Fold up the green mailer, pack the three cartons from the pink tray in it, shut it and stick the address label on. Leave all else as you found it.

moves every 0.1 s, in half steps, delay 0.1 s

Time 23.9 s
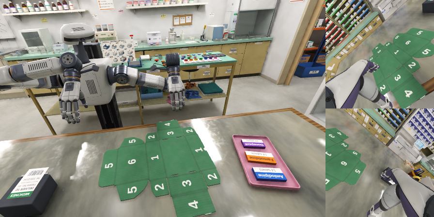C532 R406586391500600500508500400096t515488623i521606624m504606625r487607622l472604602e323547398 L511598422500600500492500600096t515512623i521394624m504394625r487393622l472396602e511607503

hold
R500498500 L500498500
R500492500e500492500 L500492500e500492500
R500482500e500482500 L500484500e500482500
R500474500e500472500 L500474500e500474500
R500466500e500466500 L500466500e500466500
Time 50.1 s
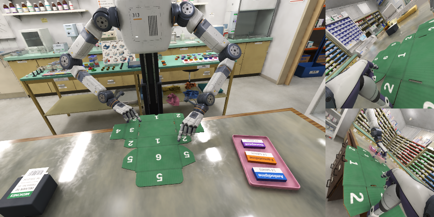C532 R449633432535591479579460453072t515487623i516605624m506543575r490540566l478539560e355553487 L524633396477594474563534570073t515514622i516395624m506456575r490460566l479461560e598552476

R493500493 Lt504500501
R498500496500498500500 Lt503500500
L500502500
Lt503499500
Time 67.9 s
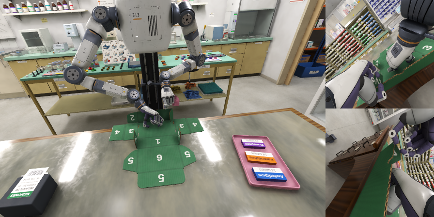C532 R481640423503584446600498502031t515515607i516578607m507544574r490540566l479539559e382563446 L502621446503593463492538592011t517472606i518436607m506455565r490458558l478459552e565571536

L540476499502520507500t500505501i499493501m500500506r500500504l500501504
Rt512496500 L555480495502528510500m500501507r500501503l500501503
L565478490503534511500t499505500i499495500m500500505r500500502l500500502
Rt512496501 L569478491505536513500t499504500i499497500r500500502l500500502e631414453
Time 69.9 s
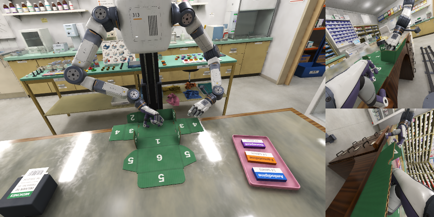C532 R481640423503584447600498501031t514515607i516578607m507544574r490540566l479539559e382563446 L540638443449586495562541567031t516485607i516422608m506456574r490460566l478461560e587561526

Rt512497501
hold
hold
L501502496501500501500
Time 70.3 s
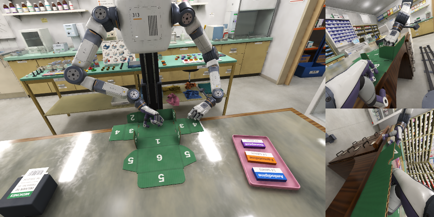C532 R481640423503584446600498501030t514516607i516578607m507544574r490540566l479539559e382563446 L540642443449586495562541567031t516485607i516422608m506456574r490460566l478461560e585564524

hold
L500502489
L501504479
L501500470
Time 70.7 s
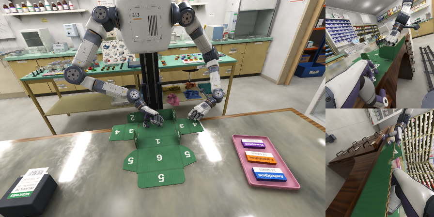C532 R481640423503584446600498501030t514516607i516578607m507544574r490540566l479539559e382563446 L540642442448585495562541567031t516485607i516422608m506456574r490460566l478461560e585565523

L501494470e498508484
L499482475503500500500
L498470476
L496454466t498498499
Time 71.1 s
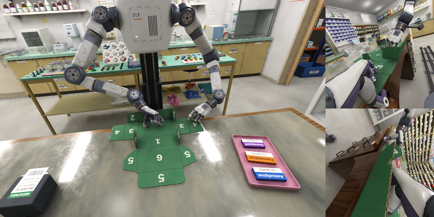C532 R481640423503584446600498501030t514516607i516578607m507544574r490540566l479539559e382563446 L540639438448586496562540568032t519487608i516422608m506456574r490460566l478461560e586565520

Rt512496502 L490442452t496497499
L478428454
L465412464
L447404477e532470495
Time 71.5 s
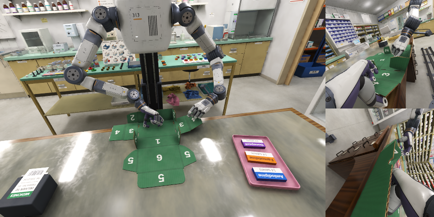C532 R481640423503584446600498501030t514516607i516578607m507544574r490540566l479539559e382563446 L536625430449586496562540568030t515485608i516422608m506456574r490460566l478461560e592560517

L432408485t500499499e527474492
L416420483500500506500e515490484
L408434484499500510500
L399450481499498516500t504496497
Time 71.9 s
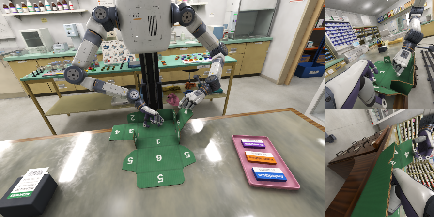C532 R481640423503584446600498501030t513516607i516578607m507544574r490540566l479539559e382563446 L520610428447585496562542567034t511488609i516422608m506456574r490459568l478461560e595558514

L392466483499498518500t506494496
L412486488502498516500t506495496
L445498491502498510500
L504500496501498501500
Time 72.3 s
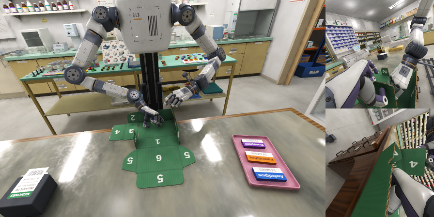C532 R481640423503584446600498501030t513516607i516578607m507544574r490540566l479539559e382563446 L503605426439579495557548567027t517481606i516422608m506456574r490460566l478461560e590564510

L555498503501500493500t501501499
L591494506503500486500t500502500
Rt513495502 L601488508502500480500t500503500e556436517
L584476505502500477500t499503500
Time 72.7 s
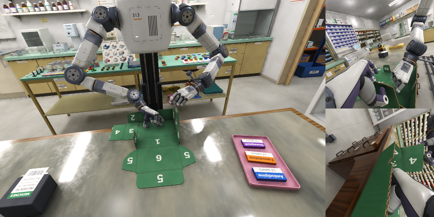C532 R481640423503584446600498501030t513516607i516578607m507544574r490540566l479539559e382563446 L517603428446584495560543568028t518482606i516422608m506456574r490460566l478461560e598555513

L552460500502502477500t499503500
R494516500 L522458494497504477500
R494498500 L505466489490508479500t499501501
R494478500 L497474486483512478500t499501500
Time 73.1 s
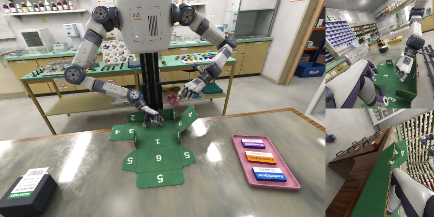C532 R481639422503585447600498501031t517515608i516578607m507544574r490540566l479539559e382563446 L525596427459591494568535565030t517484607i516422608m506456574r490460566l478461560e606545510

R496460502 L494472486477516475500
R496448502501504496500t502499500 L487478490475518474500
R490448502501508496500t494503499e479478493 L481490493475518474500
R484452502503514494500t492504498 L473508496475518474500
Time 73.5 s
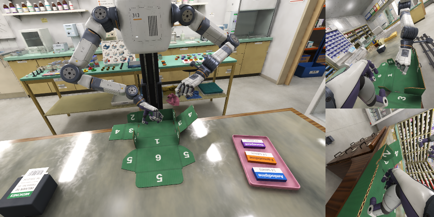C532 R480631423503585448600495499034t524512609i516578607m507544574r490540566l479539559e378559445 L523592425474595483580531551030t516484607i516422608m506456574r490460566l478461560e606545507

R480458500504516493500t492503498 L467522499475518474500
R476460502506520494500 L462528502475518474500
R473462502506520494500 L462530502475518474500
R475460503506520494500t499500500 L463530504475518474500
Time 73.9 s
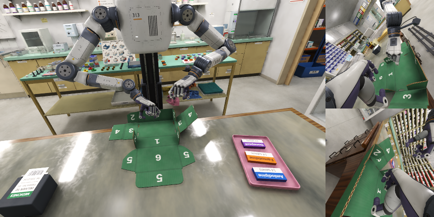C532 R476622423501587450599491486031t517515607i516578607m507544574r490540566l479539559e373557448 L517597424488594469590523536030t516484607i516422608m506456574r490460566l478461560e600553506

R475462501507522493500 L463530504475518474500
R477462503507522493500 L465530502475516474500e463538498
R475464503506522494500 L465532502477516475500
R472468509507524493500 L465534502481514479500
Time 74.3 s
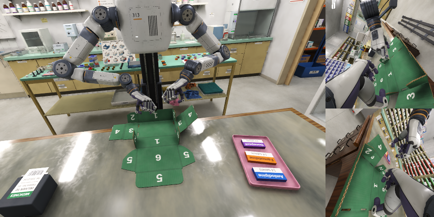C532 R471615424498589454595488471031t516515607i516578607m507544574r490540566l479539559e368555452 L510603424500589455597511522030t516484607i516422608m506456574r490460566l478461560e593561505

R469476515508526491500 L465534502485512483500
R467486523508530491500 L465536499490506490500
R464494529508534489500e480502541 L465538499
R461498532508536489500 L466540498499500499500
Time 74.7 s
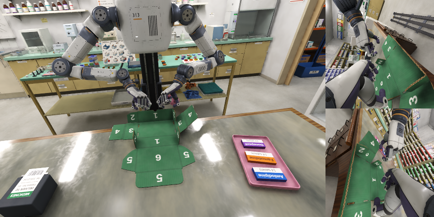C532 R464611428495592460586484452031t516515607i516578607m507544574r490540566l479539559e363555459 L504610424504585448598505517030t516484607i516422608m506456574r490460566l478461560e585568506

R460500533511538488500 L466540498
R460500533511538488500 L466540498e466522495
R460500533511538488500 L466540498e462524499
R461502535510536490500 L469540498e455526509
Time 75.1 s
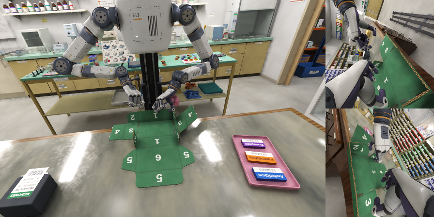C532 R456611435494595468570481431031t516515607i516578607m507544574r490540566l479539559e359554468 L497617423505585448599505517030t516484607i516422608m506456574r490460566l478461560e578573506

R464508535510536490500 L472540498e454524514
R468514536511536488500 L480538498e468514508
R473520537511538488500 L486536497e479508502
R475524537511538488500 L493538499e486506500
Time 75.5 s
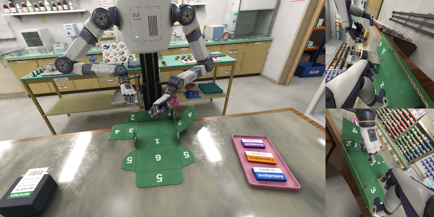C532 R449613443495597477549482415031t516515607i516578607m507544574r490540566l479539559e358554476 L492625423505585448599505517030t516484607i516422608m506456574r490460566l478461560e571576508

R478528540511538488500 L494538500e483508506
R478530540511536488500 L497538500e478510512
R478530540510536490500 L496536502e478508512
R480526536510534490500 L496532502e480506509
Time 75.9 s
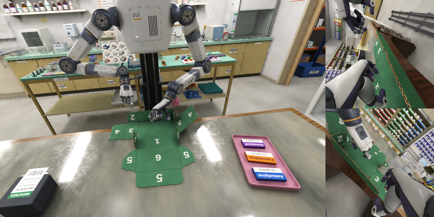C532 R445619451498599485524486404031t516515607i516578607m507544574r490540566l479539559e358556483 L491632423504585448599505517030t516484607i516422608m506456574r490460566l478461560e567578510

R481524532508532491500 L499530499e483506506
R488518521506522494500 L499520499e487504505
L500510500e494502503
R499502501 Le499500501
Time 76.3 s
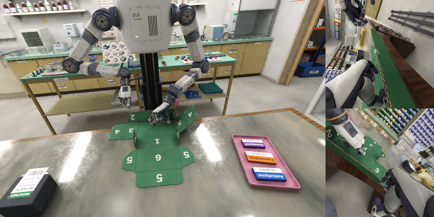C532 R443623456500599489508489401031t516515607i516578607m507544574r490540566l479539559e359557487 L491636423505585448598505517030t516484607i516422608m506456574r490460566l478461560e565579511

hold
hold
L499514501500502500500
L497528503500504500500e492504500
L497536503499504499500e485506505
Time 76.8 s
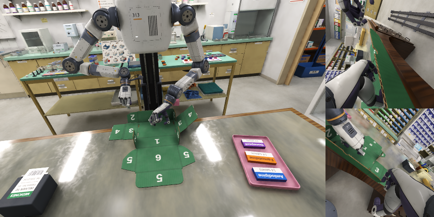C532 R443623456500599489509489401031t516515607i516578607m507544574r490540566l479539559e359557487 L491639423504585448599505515030t516484607i516422608m506456574r490460566l478461560e564579510

R500502500 L497534503e486504503
R500520497493500499500 L499528504500502500500e493502499
R501542493486502497500 L501526501
R502556483479502496500 Lt506502501
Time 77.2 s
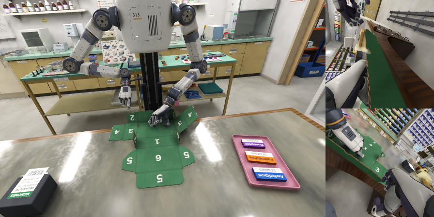C532 R443626456501599484508484402031t516515607i516578607m507544574r490540566l479539559e360558488 L491640423503584446599505514029t511483606i516422607m506456574r490460566l478461560e562580512

R504554473476502496500 Lt507503501
R507528455474502498500 Lt508503501
R514502439476500496500 Lt509503501
R534486427480500498500e525524477 Lt510503501i500499500
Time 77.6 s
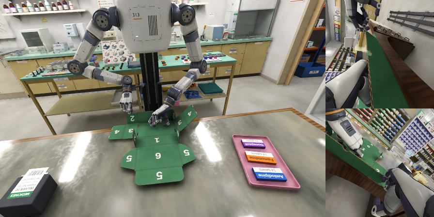C532 R444631448503594466506466406031t516515607i516579607m507544574r490540566l479539559e364562489 L490640424504584446599505514029t511483606i516422607m506456574r490460566l478461560e562580512

R552484434486498500500t500501500i500498501e538534475 Lt511504501
R571484452e551544482
R577488474497500500500t500504499i500496500e558544492 L501526501t512504501
R569494491t500502500i500498500 Lt512504501
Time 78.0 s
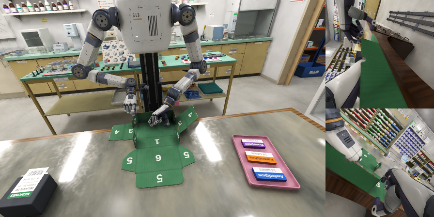C532 R456628439503592460506460409028t516517607i516576608m507544574r490540566l479539559e373570486 L490640423504584446599504514030t512483607i516421607m506456574r490460566l478461560e562580512

R554498499t501505499i501495499m500500497r500500498l500501498 Lt513504501i500501500
R543504505t500507499i501493498m500500497r500500497l501500497 Lt513504501
R528506505t501505499i501494499l501501497 Lt514504501
R520506505t500505499i501495499m500500497r500500497l501501497 Lt514504501
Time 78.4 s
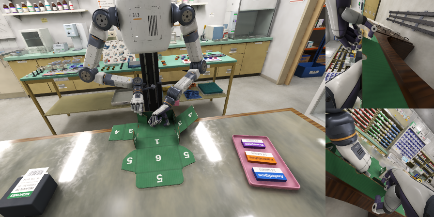C532 R464628439503591459506459409019t516523606i517571606m507544570r490540563l479539557e380574487 L490640423504584446599504514030t513484607i516422607m506456574r490460566l478461560e561580512

R514504505t500501500i500499500m500500497r500500497 Lt514504501
R513504504t500502499i500499499l500500498 Lt514504501
R513504504t500499500i500501500m500500497r500500497l500500498
R510504504m500500497l500500498 Lt514504500
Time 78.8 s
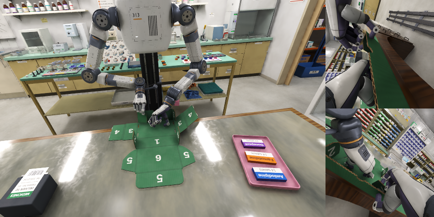C532 R467629440503591460506459409016t517526605i517569606m507544566r490540560l479540554e383575488 L490640423504584446599504514030t515484607i516422607m506456574r490460566l478461560e561580512

R509504505t500496501i500503501r500501497l500501498
R507504504t500502500i500497500m500501498 Lt514505500
R506502503i500497500m500501500r499501499l500501499
R504502501t501505499i501494499r499502499 Lt514505500
